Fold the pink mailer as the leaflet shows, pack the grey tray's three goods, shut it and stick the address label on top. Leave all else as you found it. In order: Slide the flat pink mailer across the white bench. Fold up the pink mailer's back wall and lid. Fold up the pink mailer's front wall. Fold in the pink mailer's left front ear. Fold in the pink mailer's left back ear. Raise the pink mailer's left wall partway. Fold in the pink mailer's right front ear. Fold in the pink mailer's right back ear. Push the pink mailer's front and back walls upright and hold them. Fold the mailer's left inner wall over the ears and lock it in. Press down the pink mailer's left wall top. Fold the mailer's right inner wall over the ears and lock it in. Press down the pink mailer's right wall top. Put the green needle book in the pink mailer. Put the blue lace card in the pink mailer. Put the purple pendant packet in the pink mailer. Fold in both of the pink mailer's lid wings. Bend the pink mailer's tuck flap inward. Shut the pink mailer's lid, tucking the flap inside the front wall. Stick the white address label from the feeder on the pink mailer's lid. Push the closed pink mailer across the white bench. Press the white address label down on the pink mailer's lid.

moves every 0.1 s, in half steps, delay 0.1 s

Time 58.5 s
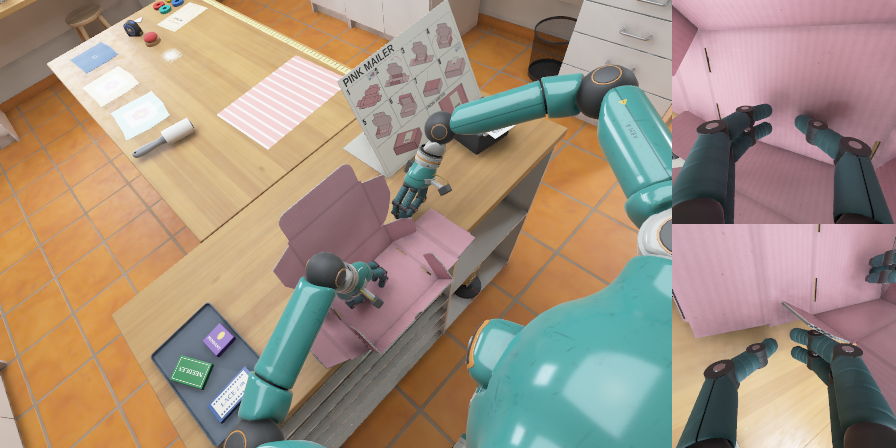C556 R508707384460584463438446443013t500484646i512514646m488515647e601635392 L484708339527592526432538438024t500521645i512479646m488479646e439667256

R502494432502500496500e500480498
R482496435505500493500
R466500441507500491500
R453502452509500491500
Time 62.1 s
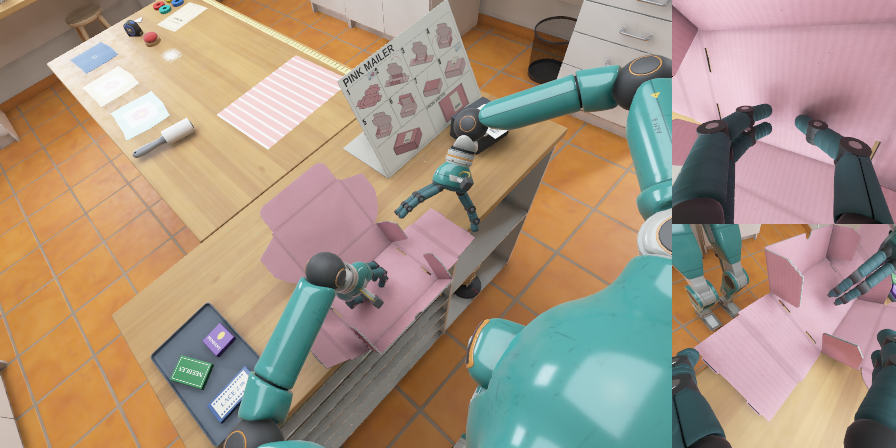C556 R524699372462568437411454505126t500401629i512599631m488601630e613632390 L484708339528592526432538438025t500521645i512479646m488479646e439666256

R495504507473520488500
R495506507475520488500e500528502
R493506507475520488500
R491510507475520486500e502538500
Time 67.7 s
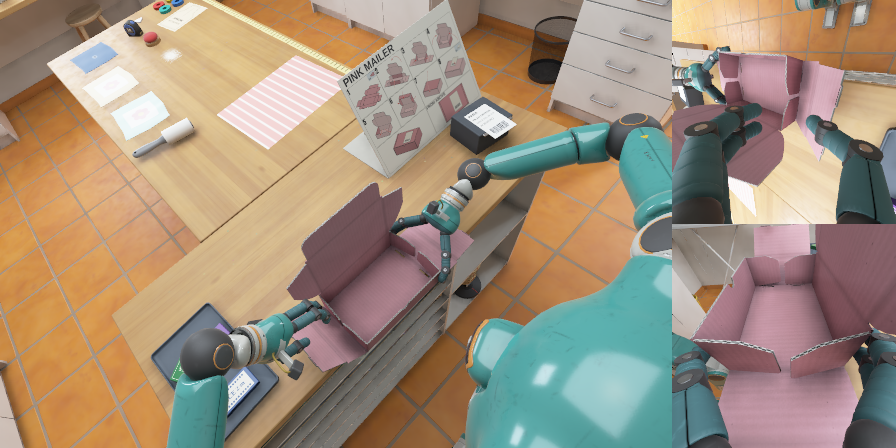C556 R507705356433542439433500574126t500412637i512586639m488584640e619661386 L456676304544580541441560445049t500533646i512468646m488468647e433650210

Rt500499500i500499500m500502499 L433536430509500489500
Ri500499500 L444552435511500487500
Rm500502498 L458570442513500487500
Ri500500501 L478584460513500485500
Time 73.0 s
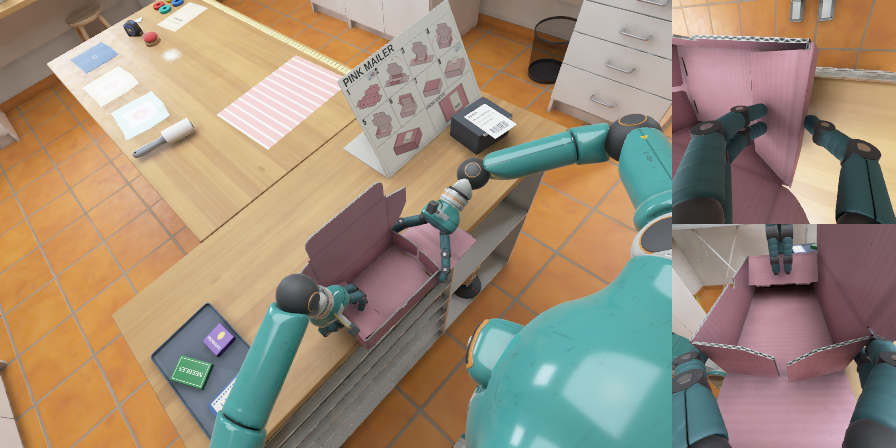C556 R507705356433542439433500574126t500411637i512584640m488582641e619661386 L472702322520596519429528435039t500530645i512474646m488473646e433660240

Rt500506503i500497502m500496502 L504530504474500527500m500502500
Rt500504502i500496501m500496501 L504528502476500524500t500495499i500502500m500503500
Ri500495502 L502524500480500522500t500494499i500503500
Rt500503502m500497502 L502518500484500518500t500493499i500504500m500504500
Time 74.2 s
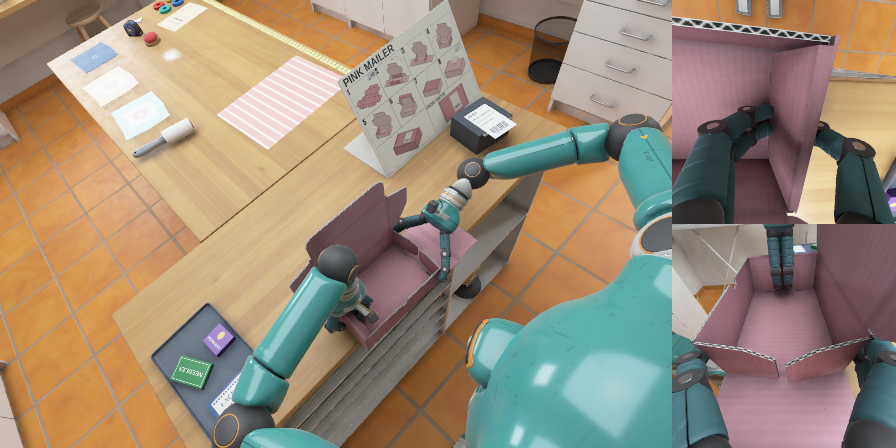C556 R507705356433542439432500574126t500413638i512584640m488581642e619661386 L472709322494600495427493432024t500523644i512482645m488481646e437658260

Rt500500501i500499500 Lt500487496i500508498m500509497
Rt500500501i500498501 Lt500486496i500509498m500510497
Lt500485495i500510497m500511497
Ri500499501m500499500 Lt500484495i500510497
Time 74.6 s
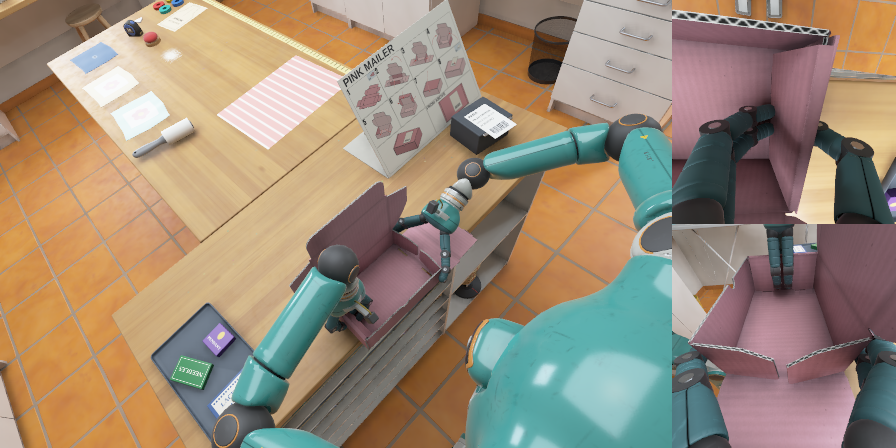C556 R507705356433542439432500574126t500411637i512585640m488583642e619661386 L472709322494600495427493432022t500522644i512483645m488482645e437658260

Rt500501501 Li500510497m500511497
Lt500483494i500511496m500511496
Rm500501500 L500502498504500496500t500482493m500512496
Ri500499501 L498500496505500493500t500481493i500512496
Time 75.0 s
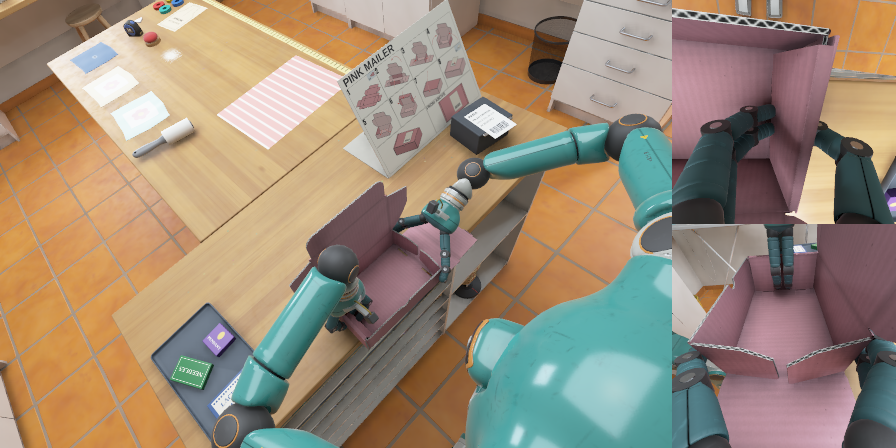C556 R507705356433542439432500574126t500410637i512586640m488583641e619661386 L472709322495600496427493432021t500522644i512484645m488483646e437658260

R498500498t500502500m500499500 L498500496505500493500t500481492m500513495
Rm500499500 L498498498505500493500t500480492i500514495m500515495
Ri500498501 L500498498505500493500t500481492i500515494m500515494
Rt500501501 L500496498505502493500t500482493
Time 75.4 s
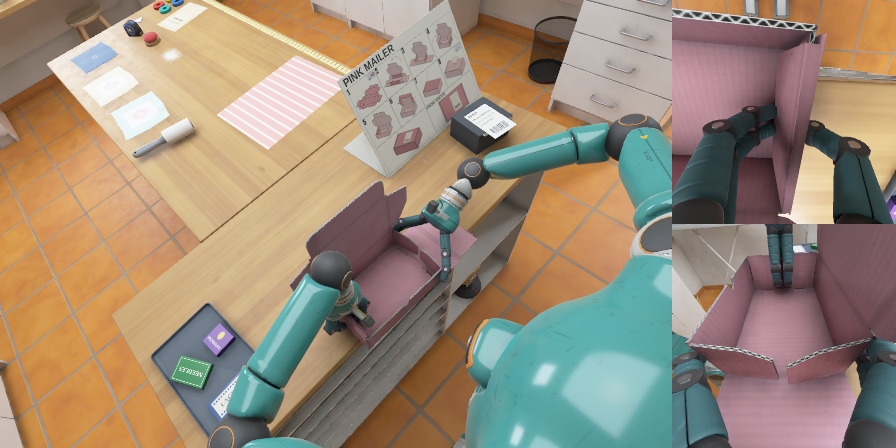C556 R507705356433542439433500574126t500411636i512587639m488583641e619661386 L471709321499600500427499432013t500517643i512486645m488486645e436658256

Rt500503502i500494502m500498501 L500496500505502493500i500514495m500514495
Rt500507504i500491504m500495502 L498496500507500493500t500485494
L500496498507500493500
Rt500507504i500494503m500495502 L500496498505500493500t500484493i500510496m500510496
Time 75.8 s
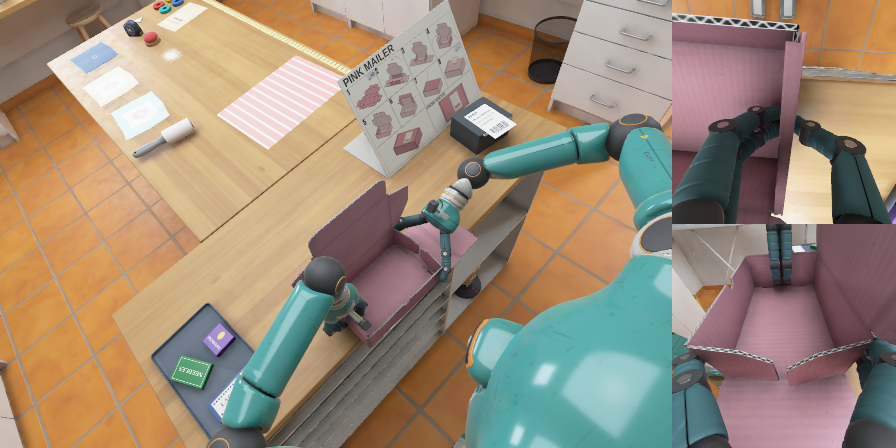C556 R507705356433542439433500574126t500412637i512585640m488582641e619661386 L470708321503600504427505432004t500512642i512492644m488491644e435659252

Rt500507504i500494503m500495502 L498496500505500493500t500484493i500512495m500511495
Ri500494504m500495503 L498498500
L500500500496500504500m500512495
Rt500505503i500494503m500496502 L502502502487500513500
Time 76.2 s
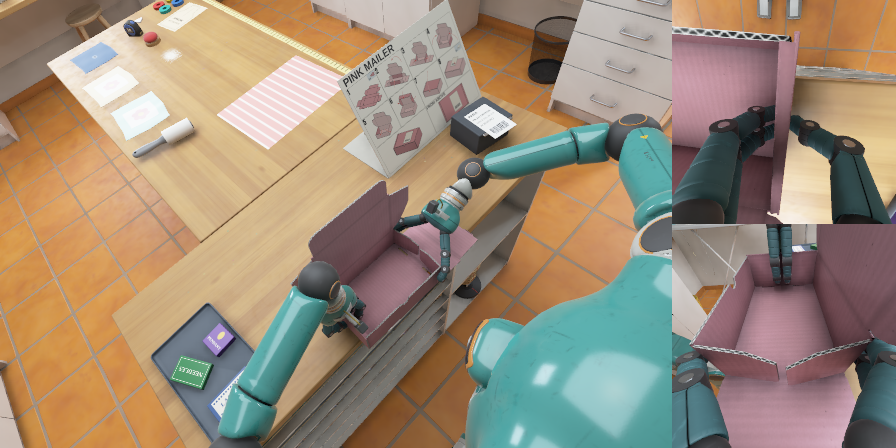C556 R507705356433542439433500574126t500414638i512584640m488580642e619661386 L470708320506600506427508432004t500512643i512491644m488491644e434659249

Rt500503502i500496502m500498501 L504506504484500518500
Rt500501501i500498501m500499500 L504506504485500515500
Rm500501500 L502504502491500509500
Rt500501501i500499501 L500506500
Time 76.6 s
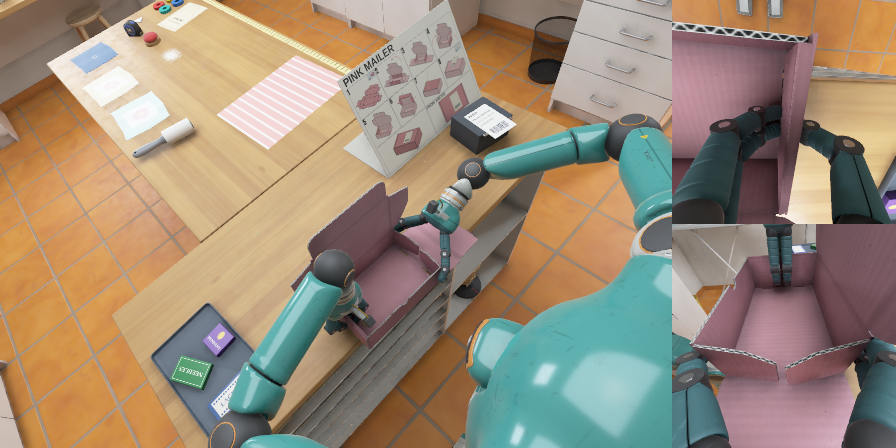C556 R507705356433542439433500574126t500413638i512584640m488581642e619661386 L470709320495600496427493432004t500513643i512492644m488491644e436658257

Rt500501500i500499501m500501500
Rt500500499 L500504500498500500500
Ri500498501
Ri500498501
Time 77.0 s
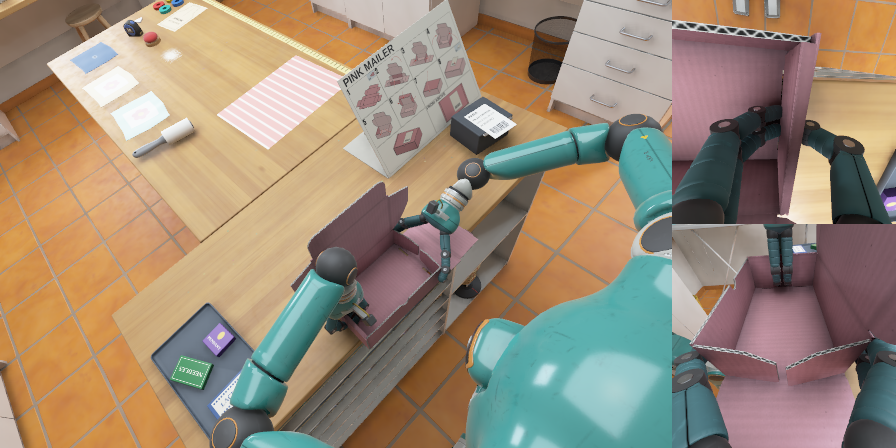C556 R507706356433542439433500574126t500412637i512586640m488583642e619661386 L470709321494600495427492432004t500513643i512492644m488491644e437658258

Rt500500501
Rt500502502i500496502m500498501
Rt500505503i500494503m500496501 Lt500487494i500508496m500508497
Rt500504502i500496502m500498501 Lt500496498i500503499m500503499
Rt500502501i500497501m500499500 Lt500501500i500499500m500499500
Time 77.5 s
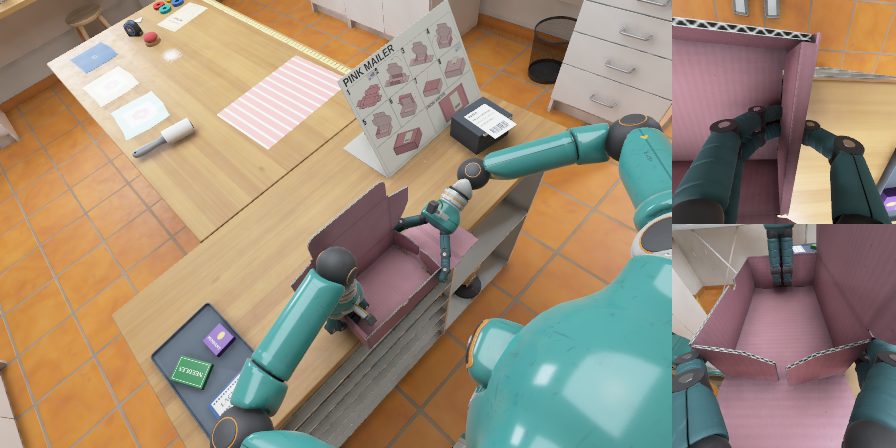C556 R507705356433542439433500574126t500413638i512585640m488581642e619661386 L470709321494600494427492432004t500513643i512492644m488491644e437658259

Ri500498501m500501500 Lt500502500i500498500m500498500
Rt500499500i500499501 Lt500503500i500496500m500496500
Lt500504500i500495500m500495500
Lt500509501i500489501m500489501
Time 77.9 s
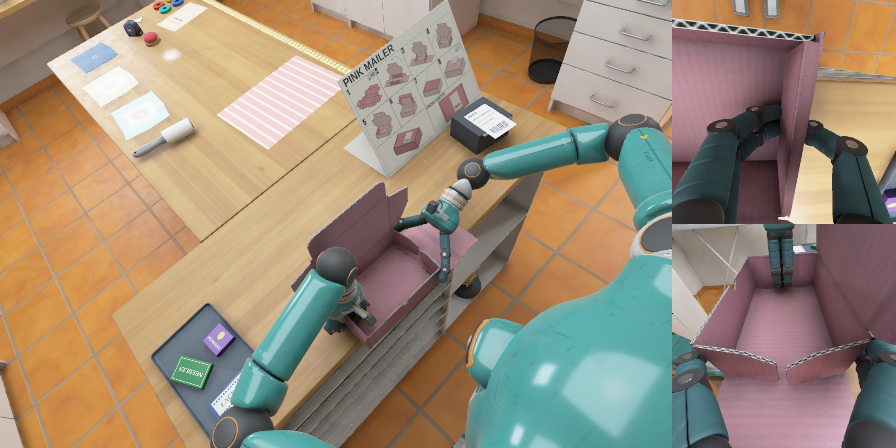C556 R507705356433542439433500574126t500412637i512585640m488583642e619661386 L470710321494600494427492432010t500516643i512489644m488489644e437658259

Lt500510502i500489502m500490502
Ri500499500 Lt500506502i500491502m500491502
Lt500502501
Li500497501
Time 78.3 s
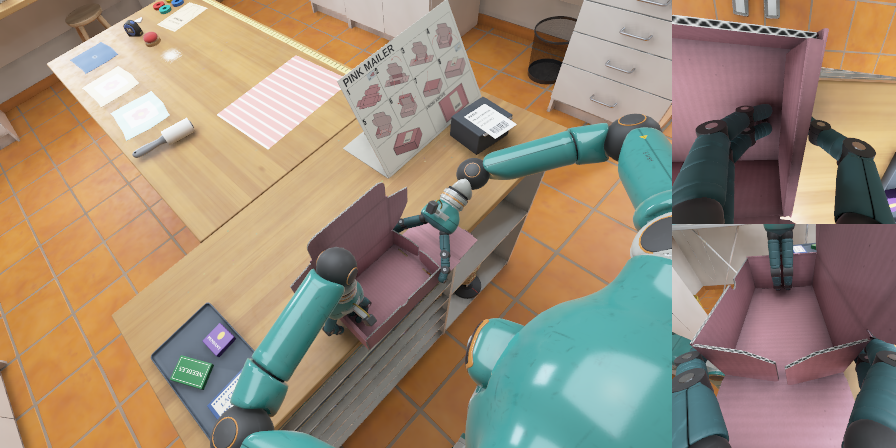C556 R507705356433542439432500574126t500411637i512585640m488582642e618661386 L470710321494600494427492432030t500525645i512478646m488478646e437658259

hold
L500498500502500500500
L498484498507500493500
L496468496515500485500
Ri500501500 L495462494516500480500
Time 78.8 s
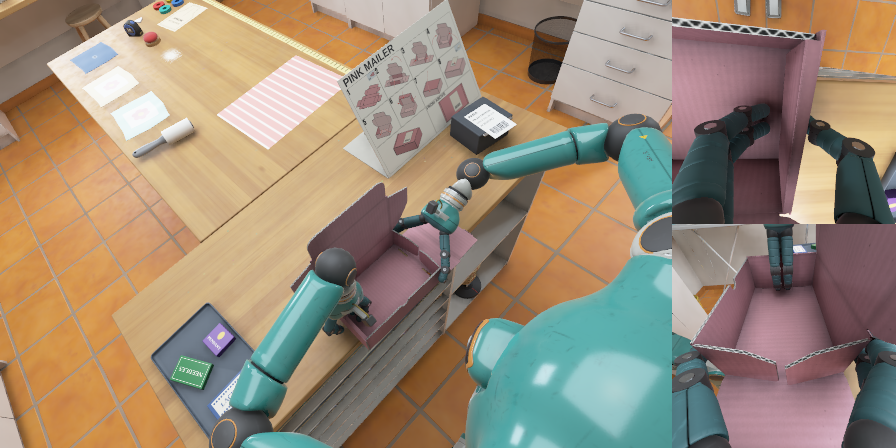C556 R507705356433542439432500574126t500411637i512584640m488582642e618661386 L470708321496600497427495432031t500525645i512477647m488477647e436658257

L495458494516500482500
L494442497511500489500
L491432495
L496452496
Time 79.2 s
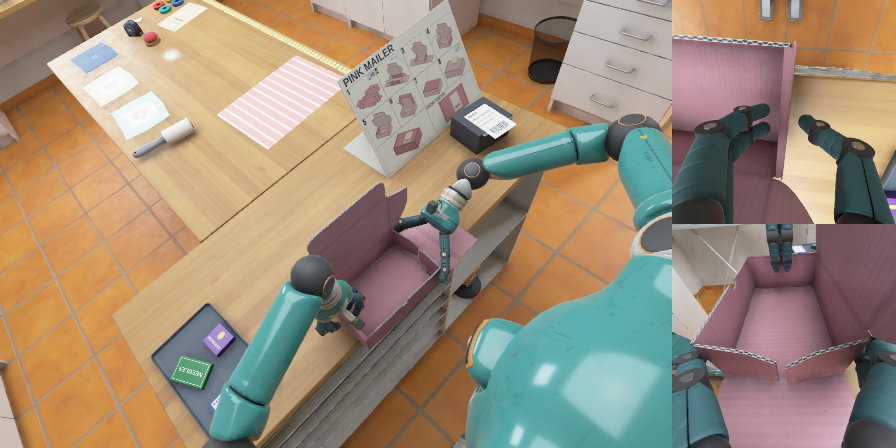C556 R507705356433542439432500574126t500411637i512586640m488582642e618661386 L469698320507599508427511433031t500525645i512477647m488477647e433655249

hold
hold
hold
L487498487500502500500
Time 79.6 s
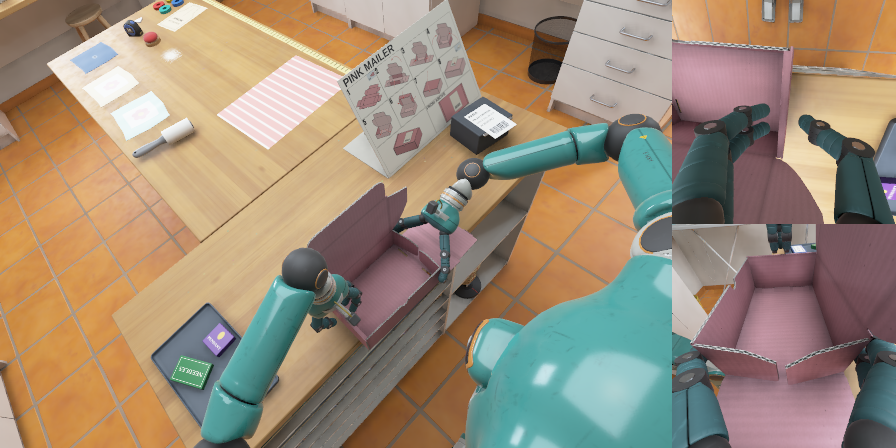C556 R507705356433542439432500574126t500411637i512586640m488582642e618661386 L469692319508599508427511433031t500525645i512477647m488477647e433652249

L478498476500504500500
L482506480500504500500
L493516493
L500522500
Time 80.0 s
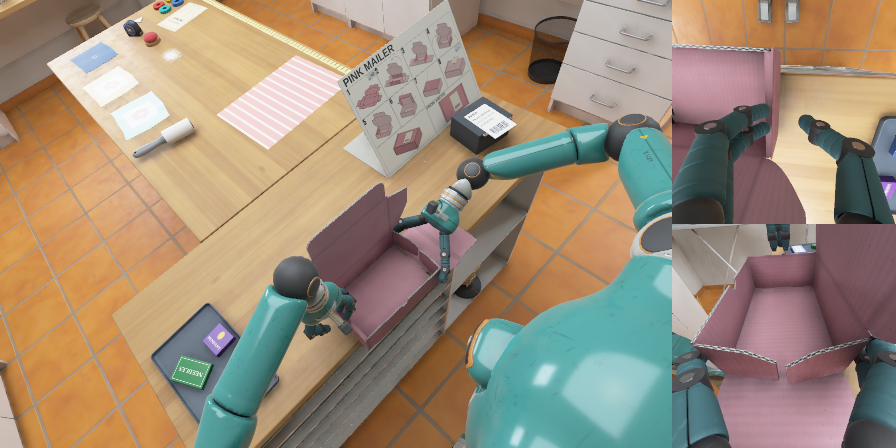C556 R507705356433542439432500574126t500411637i512586640m488582642e618661386 L466693315508599508425511434031t500525645i512477647m488477647e432651244

L502524504
L502522502
Rt500502501i500498501m500501499 L500524500i500498501m500497501
Rm500499500 L500524500i500497502
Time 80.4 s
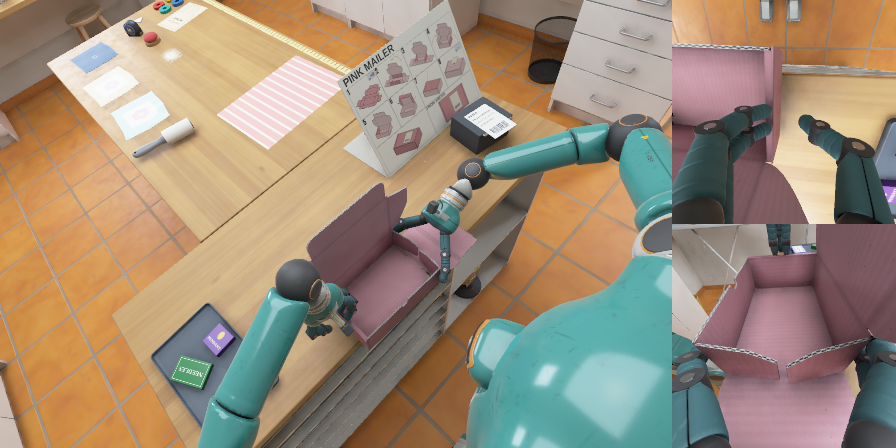C556 R507705356433542439432500574126t500412637i512586640m488583642e618661386 L466695316508599509425512435029t500525645i512479645m488479645e432652244

Li500496502m500496502
Li500495503m500495503
Rm500499501 Lm500494503
Li500494504m500493504
Li500493504m500492504
hold
Ri500499500m500499500 Li500492504m500491504
Rt500499499i500501499m500501499 L500524500i500492504m500491504
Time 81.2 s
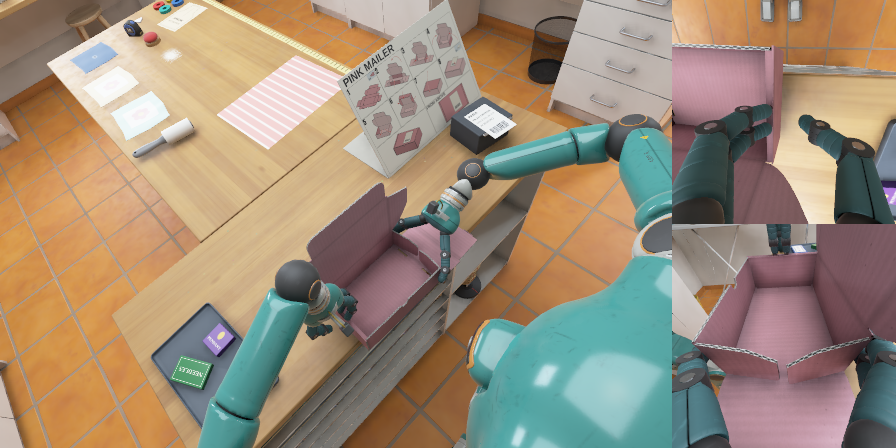C556 R507706356433542439432500574126t500413638i512585640m488583642e618661386 L466695316509599509425513435029t500525645i512479645m488479645e432653244

Rt500497498i500503498m500503498 Li500491504m500490504
Rt500496497i500504497m500504497
Rt500495496i500505496m500505496 Li500490504m500489504
Rt500488490i500512492m500515490
Rt500489490i500514491m500516489 Li500489504m500488504
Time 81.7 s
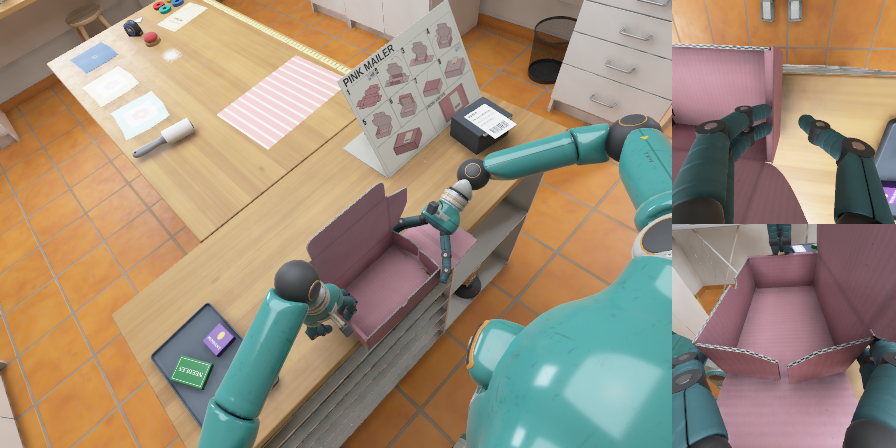C556 R507706356433542439432500574126t500409635i512589637m488586639e618661386 L466694316509599509425513435029t500525645i512478646m488479646e432653243

Ri500511493 Lm500488504
Li500489504m500487504
Rm500504497 Li500488504
Lm500487504
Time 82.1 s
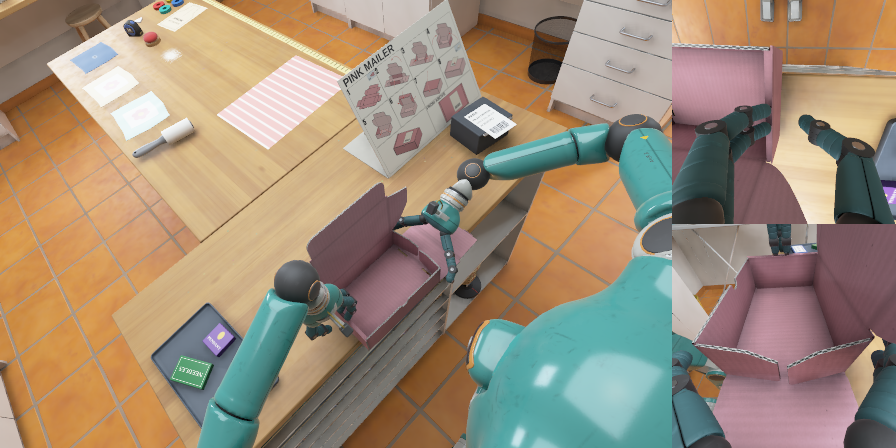C556 R507705356433542439432500574126t500399626i512602629m488599631e618661386 L466694316509599509425513435030t500525645i512478646m488478646e432653243

R500500504 Li500488504m500486504
R511492515
R525484526 Li500488504
R536478537 Li500487503m500486503
R538476539e532470499 Lm500486503
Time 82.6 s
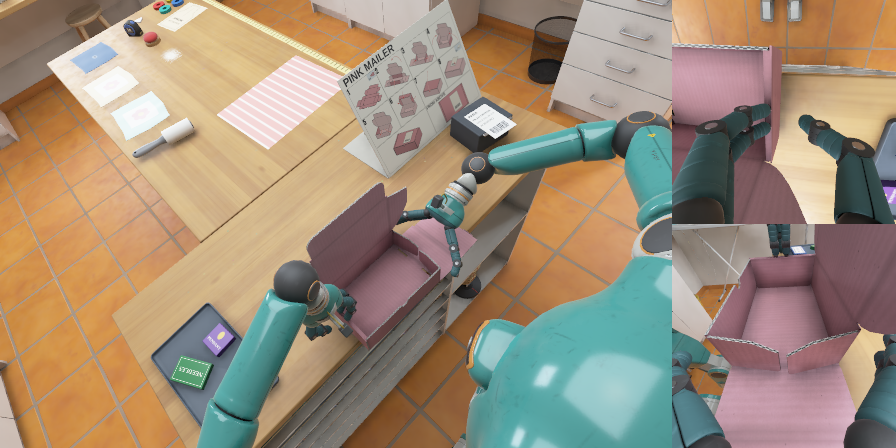C556 R511703359433542439432500574126t500399626i512602629m488600630e621660386 L466694316509599509425513435031t500525645i512477647m488477647e432653243

R525484528 Le501504506
R507494511 Li500486504m500498500
Lm500508497
Li500484505m500510497
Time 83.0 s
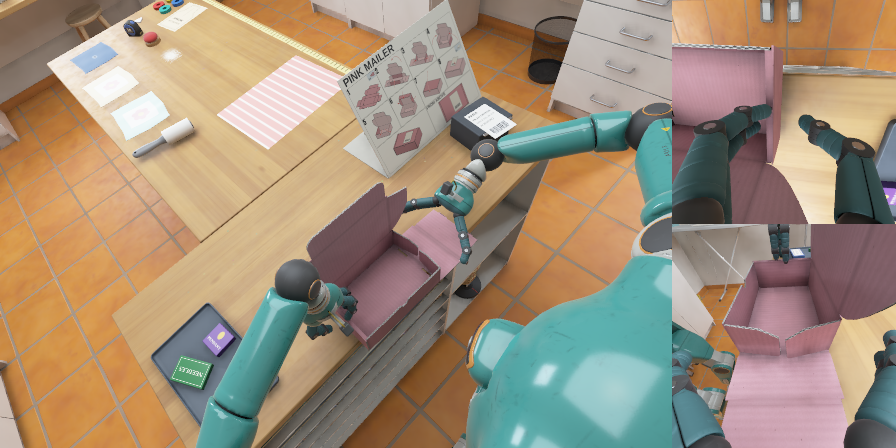C556 R516700364433542439432500574126t500399626i512602629m488600630e626655385 L466695316509599509425513435035t500525645i512478645m488466649e431652244

Li500484506m500508498
Li500484506
Li500483506
R498502502
Li500482506
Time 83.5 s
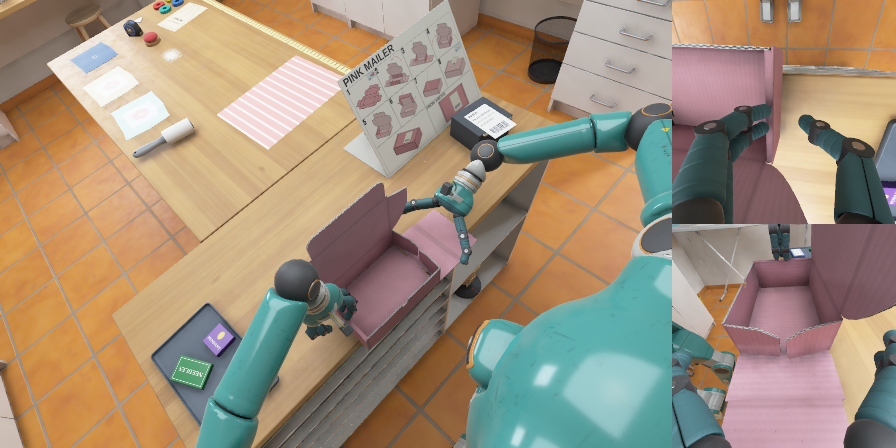C556 R515700363433542439432500574126t500399626i512602629m488600630e625656385 L466695316509599509425513435031t500525645i512478645m488476647e432652244

hold
Li500481506
hold
R506498503506496503500t500508508i500490506m500490506 L502506502t500498500i500496503m500502500
R521490508517490508500t500512510i500487508m500487508 L504470504t500493498i500503500m500506499
R531482513525484514500t500512510i500487508m500487508 L520456524502500498500t500487496i500513496m500511497
R535476513528482515500t500513510i500488508m500489508 L541470548511500489500t500485495i500516494m500512496
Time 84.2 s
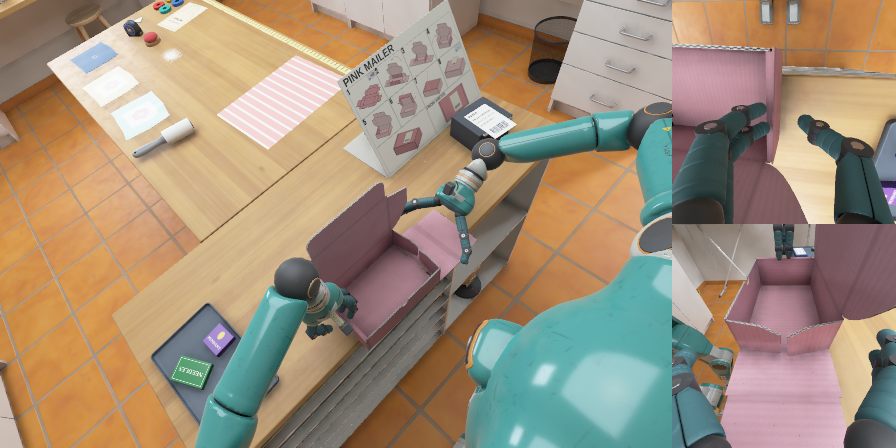C556 R517700364434544439430494571126t500404631i512595633m488594634e627654385 L466693316509599508425512435030t500523645i512474649m488478647e431651245

R535482511528482515500t500511508i500487509m500488508 L557506567516498482500t500503502i500499500m500498501
R533482511528484515500t500511508i500488508m500488508 L559522575518498480500i500495501
R533482509528482515500t500512506i500488507m500487506 L555534569518500480500
R533484511528482515500t500511504i500487504m500487504 L550548558516500482500i500497501
